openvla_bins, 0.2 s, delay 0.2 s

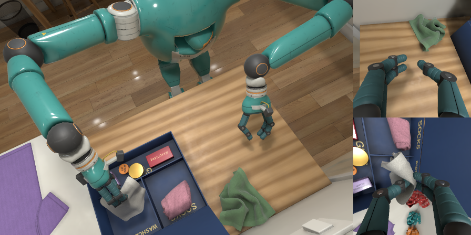R -161 224 615, 39 75 53, 39 38 -84, 3, tips 0 -11 145, 12 8 146, -12 10 147. L 268 58 732, 15 88 44, -98 19 -5, 22, tips 0 20 145, 12 -19 147, -12 -19 146. Base. Camera 852, -9 -38 -92

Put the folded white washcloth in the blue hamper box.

123 148 134 116 137 133 0 128 128 128 128 128 128 128 128 128 117 144 137 118 128 117 45 128 128 128 128 128 128 128 128 128 128 128 128
